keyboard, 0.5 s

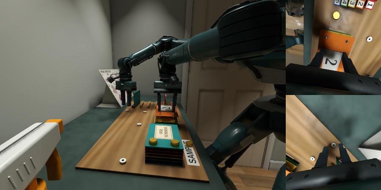R -90 189 682, 0 100 0, -79 0 61, 31. L 102 176 545, 0 100 1, -99 0 14, 50. Base. Camera 887, 0 21 98, 100 0 0

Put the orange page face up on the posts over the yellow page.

R> f26 w1 L> f14 z13
